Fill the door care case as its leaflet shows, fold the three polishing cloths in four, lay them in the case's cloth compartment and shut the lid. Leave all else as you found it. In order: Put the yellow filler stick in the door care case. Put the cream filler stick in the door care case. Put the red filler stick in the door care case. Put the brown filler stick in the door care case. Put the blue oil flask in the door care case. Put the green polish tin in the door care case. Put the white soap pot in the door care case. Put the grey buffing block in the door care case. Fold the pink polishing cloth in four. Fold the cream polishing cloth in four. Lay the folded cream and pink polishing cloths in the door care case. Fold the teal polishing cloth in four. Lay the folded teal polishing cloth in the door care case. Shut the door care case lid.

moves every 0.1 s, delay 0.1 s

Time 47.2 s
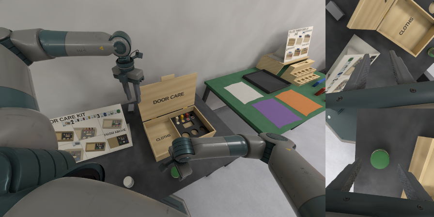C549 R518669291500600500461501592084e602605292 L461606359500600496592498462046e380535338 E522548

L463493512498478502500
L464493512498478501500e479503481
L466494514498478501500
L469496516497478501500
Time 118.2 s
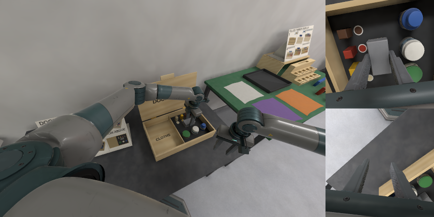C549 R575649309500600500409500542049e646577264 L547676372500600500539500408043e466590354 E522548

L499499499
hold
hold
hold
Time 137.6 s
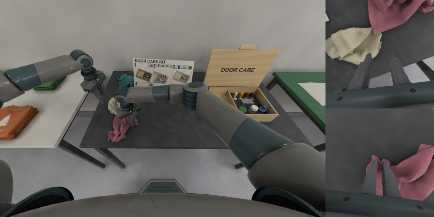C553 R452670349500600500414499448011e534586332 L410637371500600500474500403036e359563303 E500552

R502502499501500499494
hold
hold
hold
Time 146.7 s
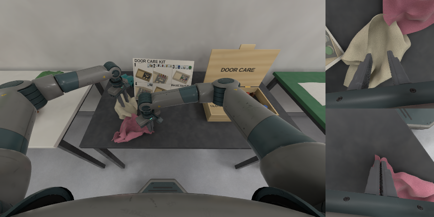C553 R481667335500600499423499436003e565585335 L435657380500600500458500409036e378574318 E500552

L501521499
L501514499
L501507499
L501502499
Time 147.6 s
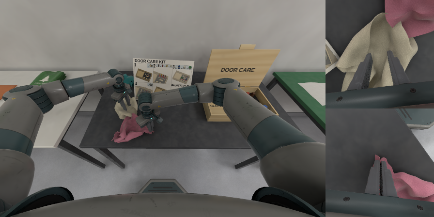C553 R481667335500600499423499436003e565585336 L436666380500600501458500409036e380579318 E500552

L501504499
L501504499
L500505499
L501505498
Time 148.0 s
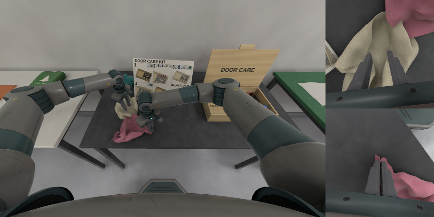C553 R481667335500600499423499436003e565585336 L436668380500600501458500409036e380580318 E500552

L501504499
L501504498
L501504499
L500505499
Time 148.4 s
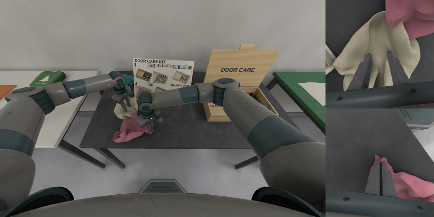C553 R481667335500600499423499436003e565585336 L436669380500600500458500409036e381581318 E500552

L500505499
L501499499
hold
hold
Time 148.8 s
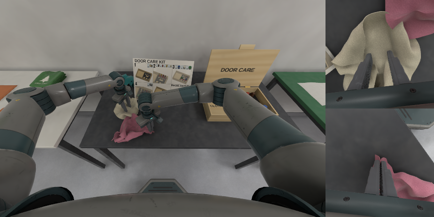C553 R481667335500600499423499436003e565585336 L436670380500600501458501409036e381581318 E500552

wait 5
L500500499
L500501499
L500502499
hold
hold
hold
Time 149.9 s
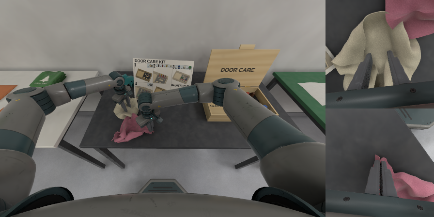C553 R481667335500600499423499436003e565585336 L436670380500600501458501409036e381581318 E500552

L501502499
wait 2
R501499499
R503499498
R506499497
R507499497
R507499497
R507499497
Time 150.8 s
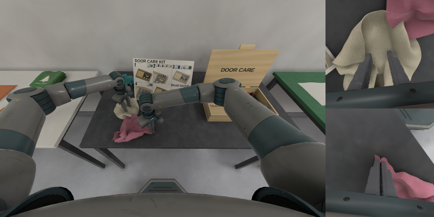C553 R482667335500600499423499436003e566585336 L436670380500600501458500409036e381581318 E500552

R507499497
R508499497
R508499497
R508499496
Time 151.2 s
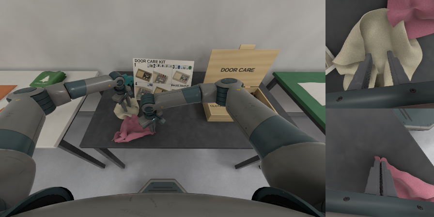C553 R484667334500600499423499436003e568585336 L436670380500600501458500409036e381581318 E500552

R507499496
R507499496
R507499496
R508499496
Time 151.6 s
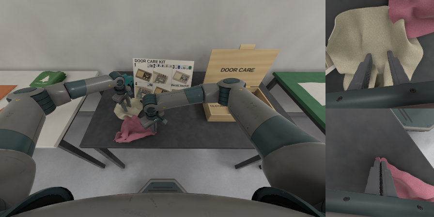C553 R486667333500600499423499436003e570584336 L436670380500600500458500409036e381581318 E500552

R508499497
R508499497
R507499497501500500500
R507499496
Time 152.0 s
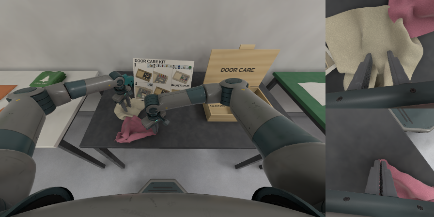C553 R489667332500600499423499436003e572584335 L436670380500600500458500409036e381581318 E500552

R508499496
R508499496
R509499496
R509500495
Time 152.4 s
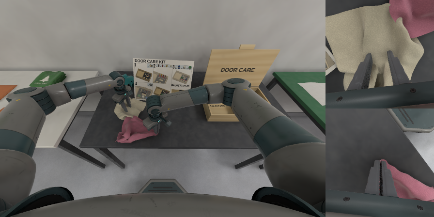C553 R491666331499600501423500436003e575584335 L436670380500600500458500409036e381581318 E500552

R508500495
R506500496
R499499500
hold
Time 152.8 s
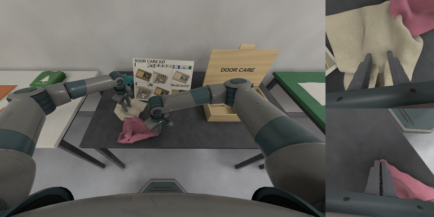C553 R492666331499600501423500436003e576584335 L436670380500600500458500409036e381581318 E500552

hold
R501500498
hold
hold
L498503500
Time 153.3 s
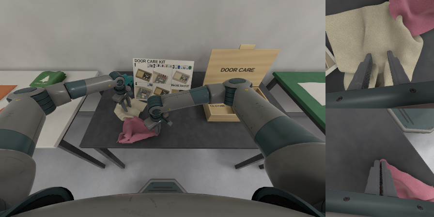C553 R492666331499600501423500436003e575584335 L436670380500600500458500409036e381581318 E500552

L498505500
L499506499
hold
L498507500
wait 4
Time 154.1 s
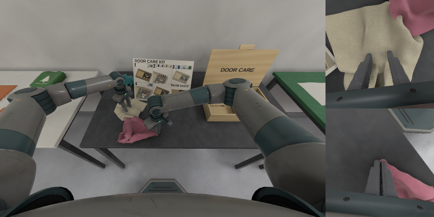C552 R492667331499600501423500436003e575584336 L436670381500600500458500409036e381581319 E500552

hold
R502500497
R504500496
R505500496
R506500496499500499500
R505500496 L498507499500501501500
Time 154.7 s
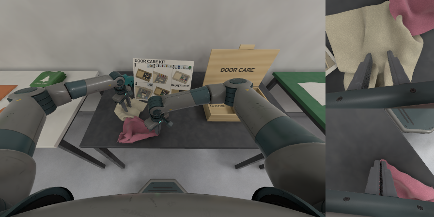C552 R492666331499600501423500436003e576584335 L436670381500600500458500409036e381582319 E500552

hold
hold
hold
R504500497
R505500496
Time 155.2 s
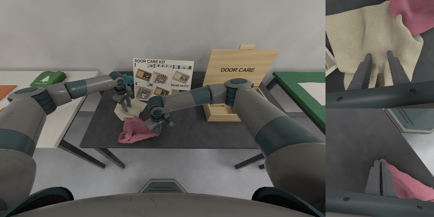C553 R493666330499600501423500436003e577584335 L436670381500600500458500409036e381581319 E500552

R506500495
R507500495
hold
R505501496
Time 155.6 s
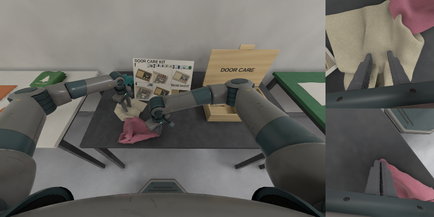C553 R494666330499600501423500436003e577584335 L436670381500600500458500409036e381581319 E500552

L498507500
hold
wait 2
R504500497
R506500496
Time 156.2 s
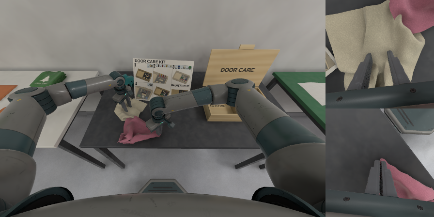C552 R494666329499600501423500436003e578584335 L436670381500600500458500409036e382581319 E500552

R507500495
R507500494
R506500495
hold
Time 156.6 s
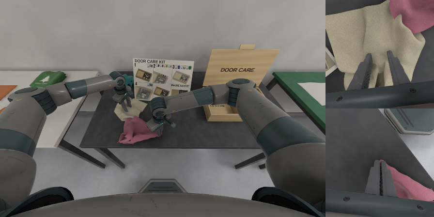C552 R495666329499600501423500436002e579584335 L436670381500600500458500409036e382581319 E500552

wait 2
R502501498
R500501500
R497501502
R494500504
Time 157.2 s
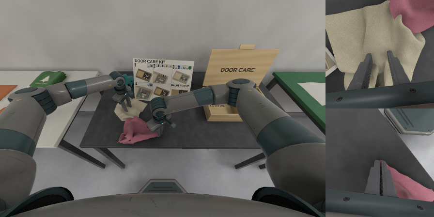C552 R495666329499600501423500436002e579584335 L436670381500600500458500409036e381581319 E500552

R492500505
R492500505500500499516
R494499504
R496497503500500500531
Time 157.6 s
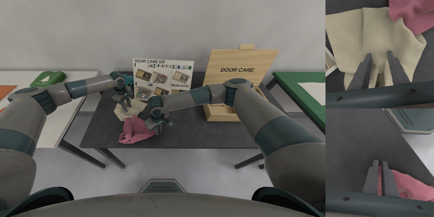C552 R492667331500600500423500436018e576584335 L436670381500600500458500409036e381581319 E500552

R496491503
R496485503500500500520 L499507499500500500500
R495480504
R492478504500499500517
